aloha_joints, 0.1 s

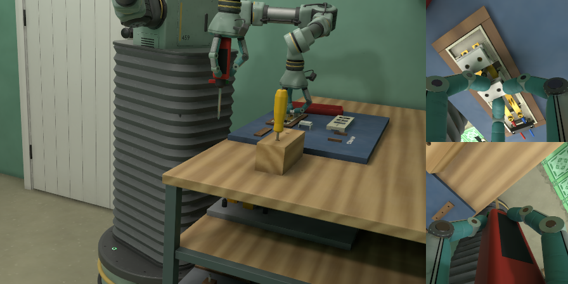R joints 113 46 -104 105 -110 111 -18, 469 -250 1016, -4 -3 -100, -78 -62 5, 37, tips 0 -23 144, 29 7 146, -21 16 146. L joints 93 38 -109 119 -124 94 72, 415 176 843, -2 7 -100, 95 32 1, 22, tips 0 17 131, 18 -8 132, -19 -8 132. Torso joints 332. Base. Camera 1321 -1196 1180, -65 71 -27, 72 69 6
[1.618, 0.660, -1.897, 2.076, -2.173, 1.636, 1.256, 0.16, 0.000, 0.017, 0.131, 0.018, -0.008, 0.132, -0.019, -0.008, 0.132, 1.964, 0.806, -1.817, 1.835, -1.912, 1.930, -0.308, 0.26, 0.000, -0.023, 0.144, 0.029, 0.007, 0.146, -0.021, 0.016, 0.146, 0.332, 0.000, 0.000, 0.000]

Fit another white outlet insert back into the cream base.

[1.587, 0.728, -1.865, 2.112, -2.184, 1.569, 1.261, 0.05, 0.000, 0.016, 0.130, 0.010, -0.006, 0.128, -0.011, -0.006, 0.128, 1.966, 0.805, -1.817, 1.834, -1.912, 1.931, -0.310, 0.15, 0.000, 0.002, 0.131, -0.009, -0.009, 0.123, 0.014, -0.002, 0.122, 0.332, 0.000, 0.000, 0.000]
